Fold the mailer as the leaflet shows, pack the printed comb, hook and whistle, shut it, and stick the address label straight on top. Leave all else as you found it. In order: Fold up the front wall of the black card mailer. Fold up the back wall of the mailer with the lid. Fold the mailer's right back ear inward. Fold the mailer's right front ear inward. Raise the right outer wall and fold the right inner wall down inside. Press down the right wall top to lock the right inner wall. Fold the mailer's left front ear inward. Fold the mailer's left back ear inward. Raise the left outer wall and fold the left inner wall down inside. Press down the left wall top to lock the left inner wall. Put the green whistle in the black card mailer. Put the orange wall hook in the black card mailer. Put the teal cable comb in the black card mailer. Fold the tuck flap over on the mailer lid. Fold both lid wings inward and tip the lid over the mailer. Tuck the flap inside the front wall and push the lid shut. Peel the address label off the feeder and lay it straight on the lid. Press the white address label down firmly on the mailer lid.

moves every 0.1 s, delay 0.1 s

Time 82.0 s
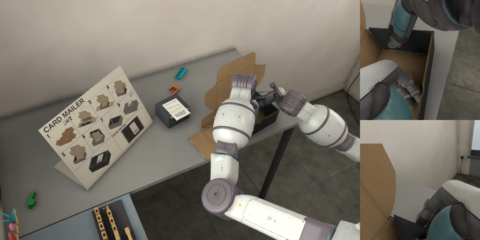C548 R599758503445576536567514573011t523542651i530572652m506574651e702768423 L579759463500586448465452420058t522483653i529404654m506407653e535732368

R504506507497497503500
R504506508495494506500i499488495
R504506508493491508500
R505505508492490509500t503528490e517504499 L499508499
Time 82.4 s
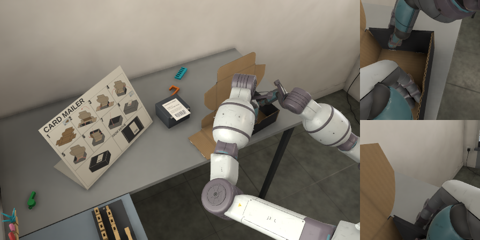C548 R599758504436572527560524576011t523541652i530571652m506573651e706770422 L579759463500586449465452420058t522483653i529404655m506407653e535732368

R504505507494492508500t503528489i499489496e515502499
R504504506496495505500e510501499
R502504504499499500500t502527490e503500501
R501504502502504494500i500487496 Li500498500
